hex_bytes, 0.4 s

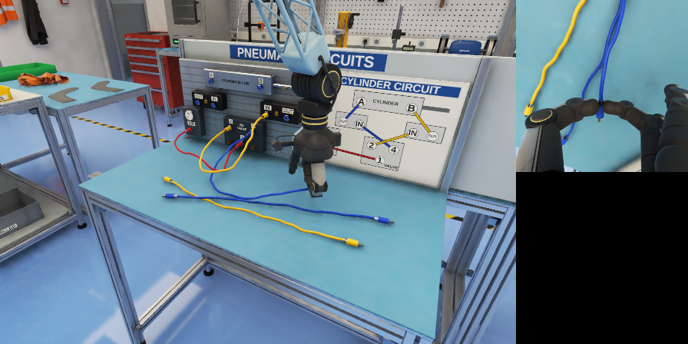R 137 422 679, 5 100 1, -10 -1 99, 4, tips 0 -17 157, 30 110 168, 0 11 159, -30 107 171. Base. Camera 1268, 0 48 88, 100 1 0

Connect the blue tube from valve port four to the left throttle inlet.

AA68B13BE7D57E14D8FFF80080080080079D83C8008008008007F6802800800800
